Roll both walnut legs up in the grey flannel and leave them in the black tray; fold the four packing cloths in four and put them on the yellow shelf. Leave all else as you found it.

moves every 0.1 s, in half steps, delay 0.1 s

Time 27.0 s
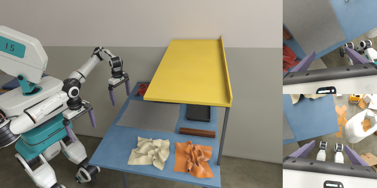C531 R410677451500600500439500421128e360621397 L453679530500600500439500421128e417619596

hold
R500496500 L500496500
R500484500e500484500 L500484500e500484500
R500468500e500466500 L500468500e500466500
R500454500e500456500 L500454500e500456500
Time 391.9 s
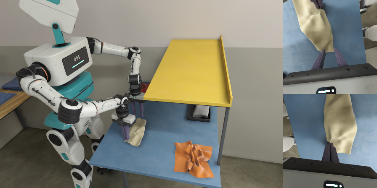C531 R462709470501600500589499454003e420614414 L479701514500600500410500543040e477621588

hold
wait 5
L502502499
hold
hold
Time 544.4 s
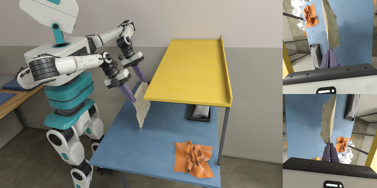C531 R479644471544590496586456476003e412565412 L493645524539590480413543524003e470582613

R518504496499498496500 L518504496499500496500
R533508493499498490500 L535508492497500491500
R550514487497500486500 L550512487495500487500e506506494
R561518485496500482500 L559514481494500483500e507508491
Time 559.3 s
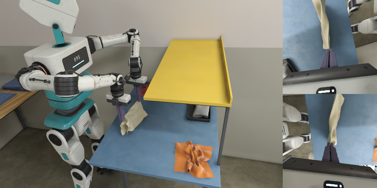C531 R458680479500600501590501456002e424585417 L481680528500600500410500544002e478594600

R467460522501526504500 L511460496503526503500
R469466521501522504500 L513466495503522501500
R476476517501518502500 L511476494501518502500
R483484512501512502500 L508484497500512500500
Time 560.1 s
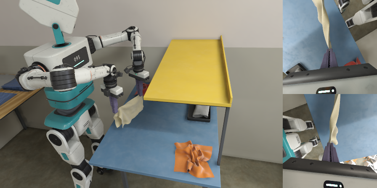C531 R449669485497600502576503436002e423578418 L484669526497600502424497565002e478589599

hold
hold
hold
hold
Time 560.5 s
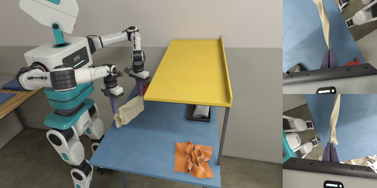C531 R449669485497600502576503436002e423578418 L484669526497600502424497565002e478590599

R500500500500502500500
hold
hold
hold
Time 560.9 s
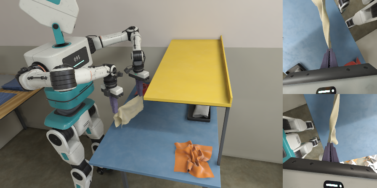C531 R449669485497600502576503435002e423578418 L484669526497600502424497565002e478590599

hold
hold
hold
hold
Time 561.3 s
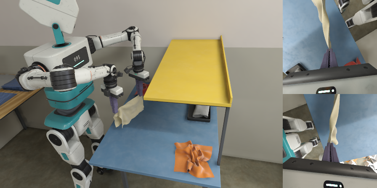C531 R449669485497600502576503435002e423578418 L484669526497600502424497565002e478590599

hold
hold
hold
hold
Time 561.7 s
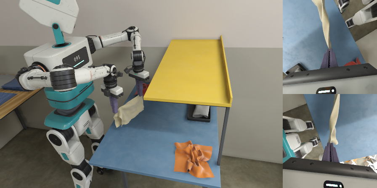C531 R449669485497600502576503435002e423578418 L484669526497600502424497565002e478590599

hold
hold
hold
hold
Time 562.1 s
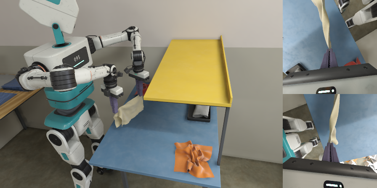C531 R449669485497600502576503435002e423578418 L484669526497600502424497565002e478590599

hold
hold
hold
hold
R491500510500506500500 L499500498500506500500
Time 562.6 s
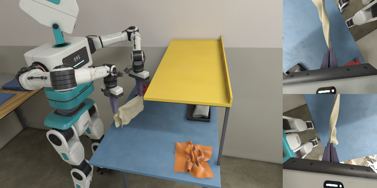C531 R449669485497600502576503435002e423578418 L484669526497600502424497565002e478590599

R480500522500512500500e507490513 L501500496500512500500
R471502531500516500500e509486520 L502502495500518500500
R464504536501522502500 L502504493502522499500
R464508536503526501500 L502508493502524499500
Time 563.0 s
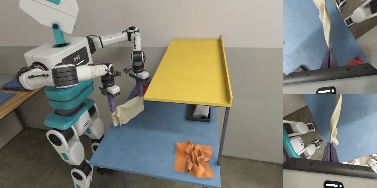C531 R444670490497600502569503428002e424577420 L485670525497600502431496572002e478590598

R470510534503528501500 L502510493503526501500e504498488
R477512525503528501500 L502512493501528502500e504496486
R486514515503526501500 L504514492500526500500e504502488
R493520505503516501500 L502520495500516500500
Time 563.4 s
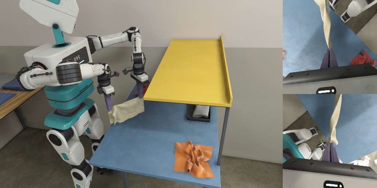C531 R439672496498600504553505415002e426577425 L485672524497600504447495585002e479590594

R498526501 L502524495
R501530497 L503530497503500501500
R502534495503500501500 L503534497
R505534490 L506536492503500501500
